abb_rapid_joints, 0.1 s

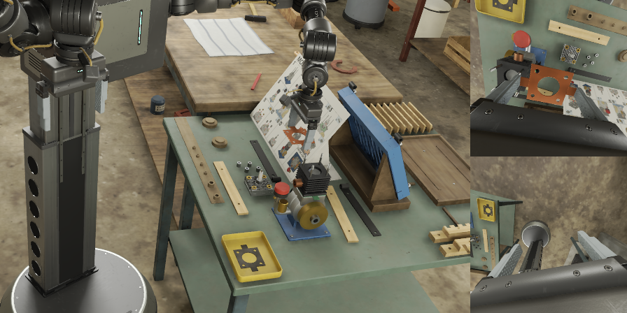R joints -29 146 45 97 -83 46 137, 477 -352 1391, 0 0 -100, 0 -100 0, 110. L joints 104 57 -116 106 -74 4 22, 476 421 1070, -1 0 -100, -90 44 0, 105. Torso joints 888. Base. Camera 1392 -956 2086, -52 63 -57, 69 71 15
T_ROB_R: MoveAbsJ [-28.8,146.4,45.4,97.3,-82.9,46.4,136.5], vmax, fine, tool0;
T_ROB_R: g_MoveTo 110.0;
T_ROB_L: MoveAbsJ [104.2,56.6,-116.3,105.8,-74.3,3.9,21.7], vmax, fine, tool0;
T_ROB_L: g_MoveTo 105.1;
Set_torso [888.5];
Set_base [0.0,0.0,0.0];

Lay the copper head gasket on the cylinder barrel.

T_ROB_R: MoveAbsJ [-28.7,146.4,45.4,97.2,-82.9,46.6,136.4], vmax, fine, tool0;
T_ROB_L: MoveAbsJ [103.1,48.9,-117.1,93.0,-72.4,7.7,17.0], vmax, fine, tool0;
T_ROB_L: g_MoveTo 98.6;
Set_torso [887.5];
Set_base [0.1,0.0,0.0];
